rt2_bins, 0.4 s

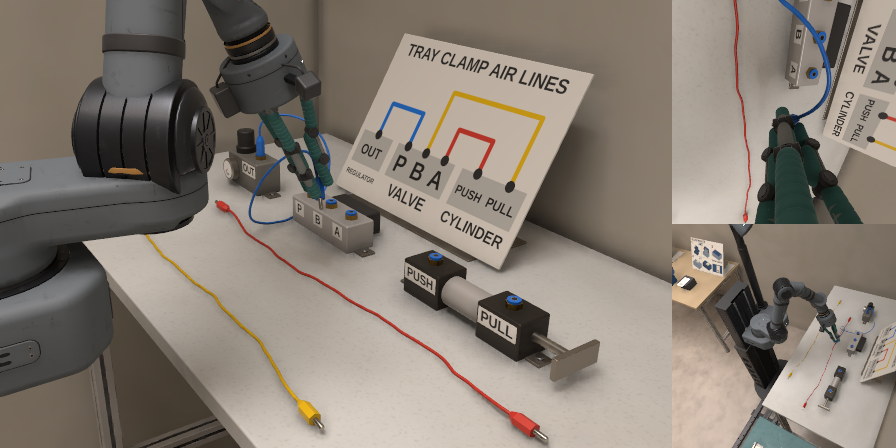R 502 138 982, 39 -6 -92, 62 75 21, 17. Camera -8 -689 1334, 51 77 -39, 84 -55 0

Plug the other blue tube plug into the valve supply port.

0 138 176 129 167 104 91 254
